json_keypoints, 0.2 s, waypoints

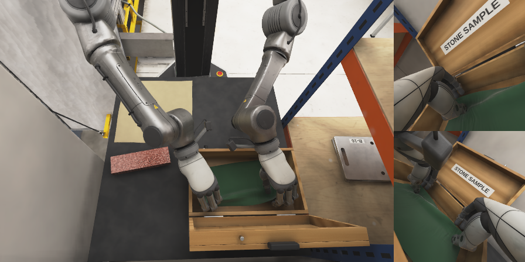R 850 -89 833, 35 12 -93, 88 29 37, 23, tips 15 31 134, 25 71 136, 6 70 135, -11 70 131. L 872 94 832, 36 12 -93, -88 -30 -38, 22, tips 15 -32 134, 25 -70 136, 6 -70 136, -11 -70 131. Base. Camera 953 -161 1473, -44 9 -89, 14 99 3
{"right": {"points": [808.1, -103.0, 944.5, 831.4, -95.2, 825.1, 869.5, -82.5, 841.2], "thumb": [15.3, 31.1, 134.3], "index": [24.9, 70.7, 135.6], "middle": [6.3, 70.4, 135.3], "ring": [-11.0, 69.7, 131.1]}, "left": {"points": [829.2, 79.6, 942.8, 854.0, 87.6, 823.8, 891.0, 100.3, 839.9], "thumb": [15.5, -31.6, 133.9], "index": [24.5, -70.2, 135.5], "middle": [6.2, -70.0, 135.6], "ring": [-11.0, -70.2, 131.2]}, "base": [0.0, 0.0, 0.000]}

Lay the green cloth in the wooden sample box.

{"right": {"points": [805.3, -103.8, 945.4, 828.0, -96.2, 825.7, 867.3, -83.1, 842.3], "thumb": [14.8, 30.4, 134.3], "index": [24.5, 70.6, 135.8], "middle": [6.2, 70.9, 135.4], "ring": [-11.0, 71.0, 131.3]}, "left": {"points": [826.2, 78.2, 943.3, 850.2, 85.9, 823.9, 888.8, 99.1, 840.6], "thumb": [14.8, -30.5, 134.1], "index": [24.5, -70.6, 135.6], "middle": [6.2, -70.4, 135.7], "ring": [-10.9, -70.8, 131.2]}}
